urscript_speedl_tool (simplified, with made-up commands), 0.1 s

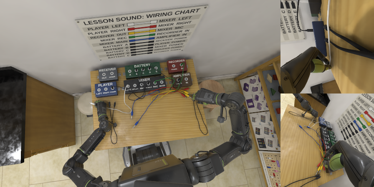R 326 888 147, -2 100 0, -90 -2 43, 5, tips 15 32 124, 16 61 125, 7 44 74, -10 40 66, -22 39 60. L -325 1133 157, -74 61 28, -33 4 -94, 0, tips 14 -40 126, 17 -54 126, 6 -44 73, -10 -41 65, -21 -39 58. Base. Camera 1965, 0 98 21, 100 0 0

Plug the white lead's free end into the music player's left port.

right: speedl(in_tool([0.003, -0.003, -0.002, 0.00, 0.00, 0.00]), a=5)
right: rq_move(240)
right: set_thumb([0.000, 0.000, 0.000])
right: set_index([0.000, 0.000, 0.000])
right: set_middle([0.000, 0.000, 0.000])
right: set_ring([0.000, 0.000, 0.000])
right: set_little([0.000, 0.000, 0.000])
left: speedl(in_tool([0.000, 0.000, 0.000, 0.00, 0.00, 0.00]), a=5)
left: rq_move(255)
left: set_thumb([0.000, 0.000, 0.000])
left: set_index([0.000, 0.000, 0.000])
left: set_middle([0.000, 0.000, -0.016])
left: set_ring([0.000, 0.000, -0.016])
left: set_little([0.002, 0.000, -0.014])
set_base([0.000, 0.000, 0.00])
